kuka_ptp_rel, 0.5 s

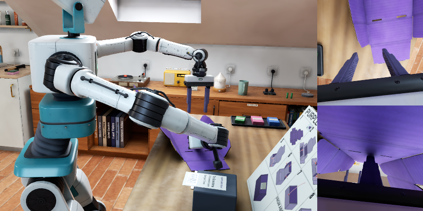R joints 78 43 -107 74 -17 50 -103, 522 -85 859, 1 88 -47, -100 1 -1, 0. L joints 100 22 -113 56 -69 79 -61, 603 203 912, -1 -4 -100, -100 1 1, 70. Torso joints 349. Base. Camera 177 -1194 1350, 16 95 -28, 99 -16 2

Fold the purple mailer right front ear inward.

R: PTP_REL {A1 -0.36, A2 -0.16, A3 0.10, A4 -0.41, A5 0.10, A6 0.12, A7 -0.34}
L: PTP_REL {A1 -2.16, A2 -7.34, A3 -2.16, A4 -4.66, A5 0.39, A6 -1.67, A7 2.67}
SET_torso({t1 2.3})
